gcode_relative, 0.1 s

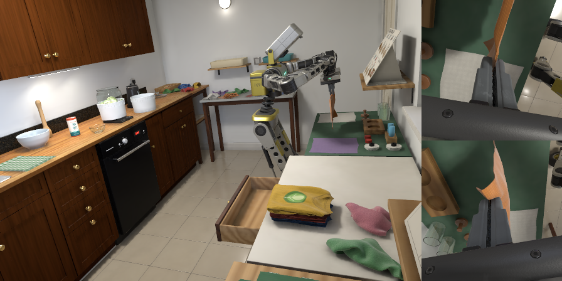R 437 -238 1068, 8 20 -98, -100 -4 -9, 2. L 431 -37 1067, 8 -17 -98, -100 -4 -8, 2. Base. Camera 567 -2294 1501, -41 86 -31, 91 39 -14

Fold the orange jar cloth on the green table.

T1 G91 G1 X2.4 Y0.2 Z-1.1 A0.0 B-0.8 C0.0 S0.0
T2 G91 G1 X3.4 Y-0.1 Z-0.5 A0.4 B-0.9 C-0.3 S0.0
